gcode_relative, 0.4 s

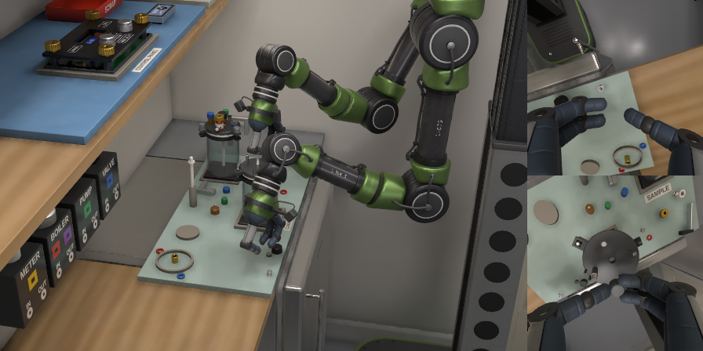R 468 110 219, -5 -13 -99, -35 -93 14, 8, tips 0 -13 128, 12 12 130, -12 12 130. L 426 360 106, -1 0 -100, 39 92 0, 21, tips 0 20 129, 12 -18 130, -12 -19 130. Base. Camera 124 1795 1117, 18 -85 -49, -98 -21 0

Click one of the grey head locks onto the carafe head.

T1 G91 G1 X-15.3 Y12.4 Z-18.2 A-0.4 B0.0 C-1.6 S0.0
T2 G91 G1 X0.0 Y0.0 Z0.0 A0.0 B0.0 C0.0 S20.8
